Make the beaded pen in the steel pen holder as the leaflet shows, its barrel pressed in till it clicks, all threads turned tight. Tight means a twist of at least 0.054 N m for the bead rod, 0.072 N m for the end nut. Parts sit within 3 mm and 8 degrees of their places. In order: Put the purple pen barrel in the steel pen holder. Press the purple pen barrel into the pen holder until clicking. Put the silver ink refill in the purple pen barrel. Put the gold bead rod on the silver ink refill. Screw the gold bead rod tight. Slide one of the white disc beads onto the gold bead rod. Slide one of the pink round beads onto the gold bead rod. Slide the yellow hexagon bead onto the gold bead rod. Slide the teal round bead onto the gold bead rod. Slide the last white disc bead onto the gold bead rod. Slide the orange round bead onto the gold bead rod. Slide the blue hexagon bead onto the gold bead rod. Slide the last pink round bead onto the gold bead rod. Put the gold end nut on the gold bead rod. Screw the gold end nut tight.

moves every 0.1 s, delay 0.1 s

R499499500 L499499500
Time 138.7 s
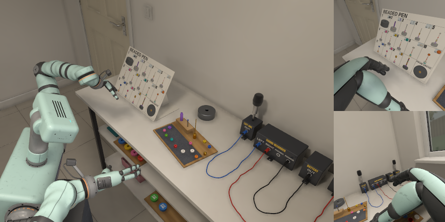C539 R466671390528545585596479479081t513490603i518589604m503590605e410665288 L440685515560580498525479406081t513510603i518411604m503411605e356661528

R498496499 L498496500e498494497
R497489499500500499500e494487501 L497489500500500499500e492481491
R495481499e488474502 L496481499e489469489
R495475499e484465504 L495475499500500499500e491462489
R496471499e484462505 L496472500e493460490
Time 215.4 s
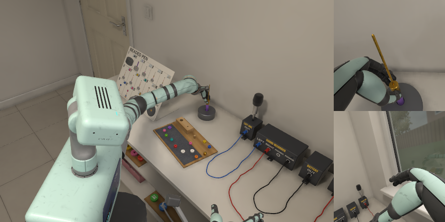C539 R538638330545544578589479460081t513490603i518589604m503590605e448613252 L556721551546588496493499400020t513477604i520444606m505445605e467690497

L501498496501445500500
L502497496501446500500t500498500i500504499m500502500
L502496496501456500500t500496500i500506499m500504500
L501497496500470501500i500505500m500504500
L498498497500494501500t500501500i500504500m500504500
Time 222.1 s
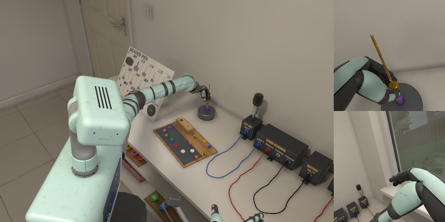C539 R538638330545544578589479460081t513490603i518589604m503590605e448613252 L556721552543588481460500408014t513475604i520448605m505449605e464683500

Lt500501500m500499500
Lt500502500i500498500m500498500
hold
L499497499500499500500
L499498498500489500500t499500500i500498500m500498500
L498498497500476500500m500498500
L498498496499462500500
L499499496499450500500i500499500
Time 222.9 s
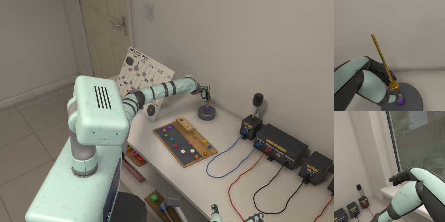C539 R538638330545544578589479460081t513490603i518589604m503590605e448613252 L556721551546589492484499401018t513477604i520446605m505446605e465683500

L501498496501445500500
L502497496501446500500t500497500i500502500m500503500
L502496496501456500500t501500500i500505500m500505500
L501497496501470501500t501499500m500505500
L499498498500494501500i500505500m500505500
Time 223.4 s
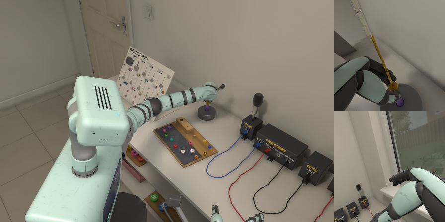C539 R539638330545544578589479460081t513490603i518589604m503590605e448613252 L557721551535588532567500426016t512477605i520448605m505448606e490688490

L497498500500518500500i500505500m500500499
L496499502500537500500i500505500m500500499
L496499502499549500500i500504500
L498499501499555500500t500494499i499501499m500503500
L499497501499555500500i499502499
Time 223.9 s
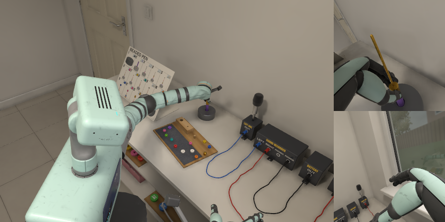C539 R538638330545544578589479461081t513490603i518589604m503590605e448613252 L556721552545589509520500402014t513477605i521452606m505449605e468684499

L500496502500545499500t500499500i499502500m500501500
L500496502501530498500t500503500i500502499m500499499
L499497499501506499500t500504500i500501499m500498499
L499497497500482499500t500504500i500499499m500497500
L498498495499463500500t500504500i500498500m500496500
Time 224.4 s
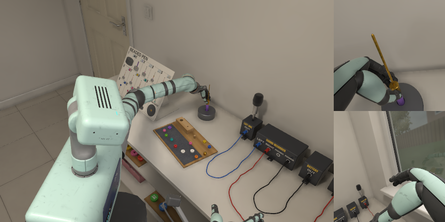C539 R539638330545544578589479460081t513490603i518589604m503590605e448613252 L556721552544589487471500404016t513478605i521450606m505449605e464681500

L499498495500450500500t500501500
L500497497501445500500t500499500
L501496497501446500500t500495500i499503499m500502500
L502497496501456500500t500493500m500504500
L501497496501470500500t500494500
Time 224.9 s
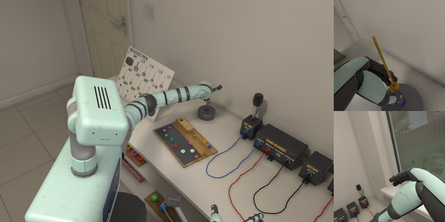C539 R539638330545544578589479460081t513490603i518589604m503590605e448613252 L556721552539588527558499419017t513478605i520449606m505446605e486687492

L499498498500494501500t500499500m500504500
L497498500500518501500t500497499i500502500m500501500
L495499502500537500500t501493498i499504499m500502499
L496499502499549500500t501488497i499505498m500503498e444481524
L497499502499555500500t500488496m500503498
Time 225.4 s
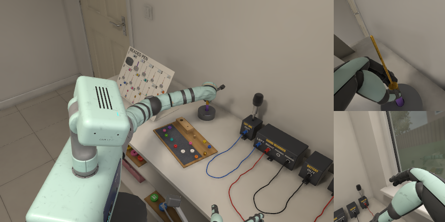C539 R538638330545544578589479461081t513490603i518589604m503590605e448613252 L556721551543588518539500408013t514475605i520451605m505449605e473684498

L498498502500555500500t499491498i499504499m500502499
L499497503501545499500t499499500i499502500m500501500
L499496502501530498500t500503501i500501500m500500501
L499497500500506499500t500503500i500500499m500499500
L498498498500482500500t500503500i500499500m500498500
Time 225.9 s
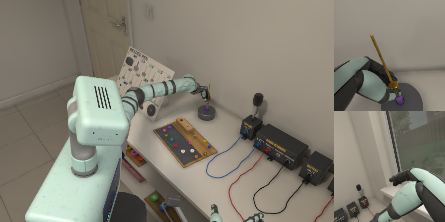C539 R538638330545544578589479460081t513490603i518589604m503590605e448613252 L556721552544588484465500406014t514475605i520449606m505448605e464680501

L498498496500464500500t500503500i500498500
L499498496500452500500t500502500m500498500
L500497496500446499500t500501500
L501497497501446500500t499496499i500504499m500502500
L502497496501455501500t499493500i500506500m500504501
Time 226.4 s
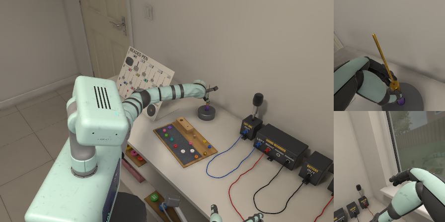C539 R538638330545544578589479460081t513490603i518589604m503590605e448613252 L556721552543588519541499409019t514478605i520447606m505446605e479684496

L502497496501468501500t499498500i500506500m500505500
L500498498500492500500i500505500m500505500
L497498499500516500500t501495499i499502499m500502499
L496499501500536500500t501491498i499503498m500503498
L496499502499549500500t501487497i498504498m500504498
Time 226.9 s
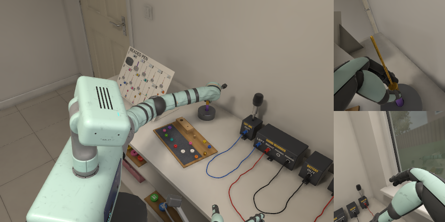C539 R538638330545544578589479461081t513490603i518589604m503590605e448613252 L556721551539588527557500418012t513476605i521452606m505450606e479684496

L497498502499554500500t500487496i499505498m500504498
L498498502500554500500t499489497m500503499
L499497502500545499500t499497499i499503499m500502499
L499497502500533499500t499502501i500501500m500501500
L498497500501510499500t499503501i499500500m500500499
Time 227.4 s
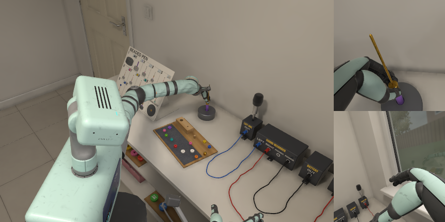C539 R538638330545544578589479460081t513490603i518589604m503590605e448613252 L557721552544589486471499404012t515474605i521451606m506449605e464679501

L498497498501487499500t500503500i500499500m500499500
L498498496500467500500t500503499i500498499m500498499
L499498496499454500500i500498499m500497500
L500497497500447499500t500501500
L501497497501445500500t498498500i499500500m500500501
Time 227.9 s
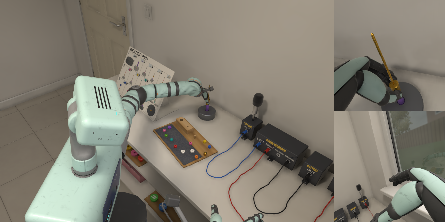C539 R538638330545544578589479460081t513490603i518589604m503590605e448613252 L556721551546589507518499402019t514479605i521448605m506446605e472680499

L502497496501453500500t498494500i499500500m500504500
L502497495501464501500t499498500m500505500
L499498497500487501500m500505500
L498498499500511500500
L496498502500532500500t500494499i500501500m499502499e458488520
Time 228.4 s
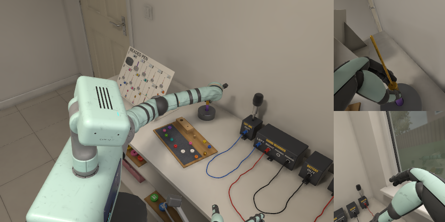C539 R539638330545544578589479460081t513490603i518589604m503590605e448613252 L557721551535588532568500426016t513477605i520448605m506449606e486684493

L496499502499547500500t501489497i500503499m499503498e446478524
L497499501499554500500t501487497i499505499m500504498
L498498501500554500500t500487496m500504498
L499497503500547499500t499490497
L500496503500536499500i499505498m499507496
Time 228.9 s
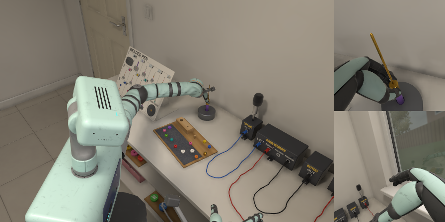C539 R538638330545544578589479460081t513490603i518589604m503590605e448613252 L556721551545589493487499401012t515473604i520448605m505449606e464675502

L500496502501523499500m500507497
hold
L498497499500502499500t499492498i500503499m500505498
L498497499t498493499i500501500m500503499
Lt498493498
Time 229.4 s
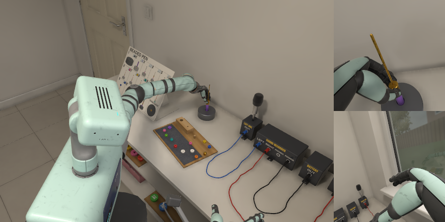C539 R539638330545544578589479460081t513490603i518589604m503590605e448613252 L556721552543588481460500408012t514474604i520449605m506450605e464677501

Li500503499m500504498
Lt499493498
Lt499495499i500502500m500503499
Lt500498500i499500500m500501500
Lt500501500i500499500m500499500
Lt500501500i500498500m500498500
